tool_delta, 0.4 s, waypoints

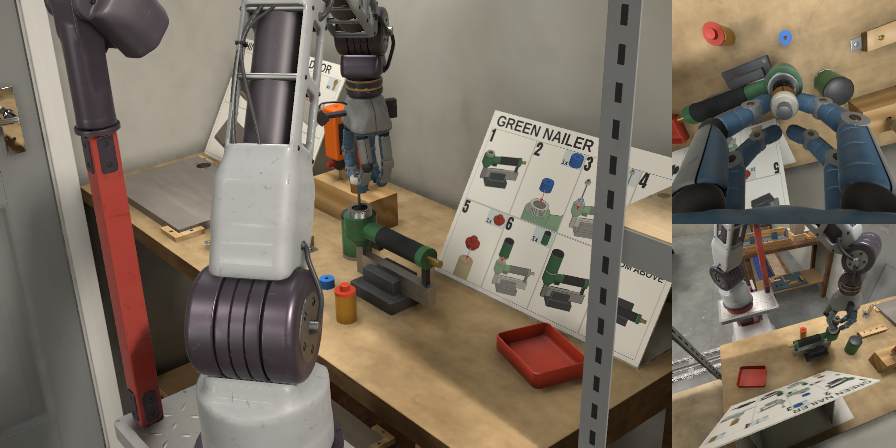R 23 557 1402, 0 100 0, -32 0 95, 20, tips 19 -17 146, 18 19 146, -18 10 144, -18 -10 144. Camera 744, -2 41 91, 100 6 0

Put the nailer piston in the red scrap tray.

R490472455500500500485t500506498i500492498m500500500r500501499
